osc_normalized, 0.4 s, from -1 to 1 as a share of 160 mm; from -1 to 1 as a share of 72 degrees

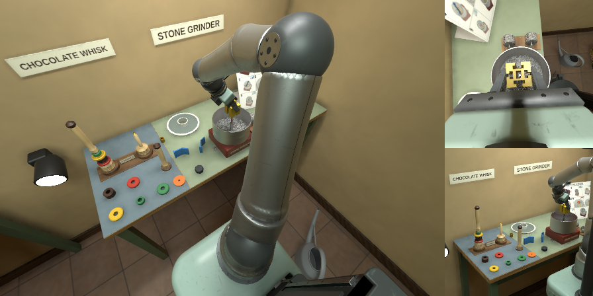R 481 -268 227, 1 -55 -84, -100 -1 0, 48. Camera -4 108 700, 52 -35 -78, -55 -83 0

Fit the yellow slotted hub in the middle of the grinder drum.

[-0.005, 0.000, -0.066, 0.000, 0.000, 0.000, 0.31]
